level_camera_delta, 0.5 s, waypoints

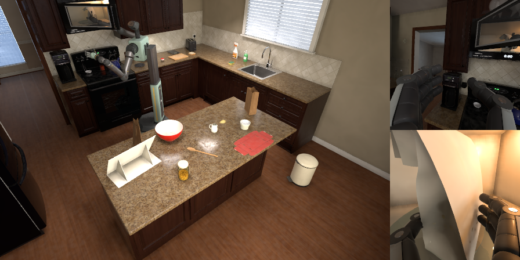R -1500 598 3600, -49 0 87, 87 -1 49, 93, tips 0 -58 145, 23 53 147, 0 53 147, -23 51 147. L -1296 836 2772, -80 -27 53, 55 -1 83, 47, tips 0 33 145, 23 -32 147, 0 -32 147, -23 -31 146. Base. Camera 2303, 0 59 81, 100 0 0

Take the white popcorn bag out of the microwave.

R500500500500500500485t500508500i500493500m500491500r500492500 L500500500500500500501t500500499i500500500m500500500r500500500 B500500500
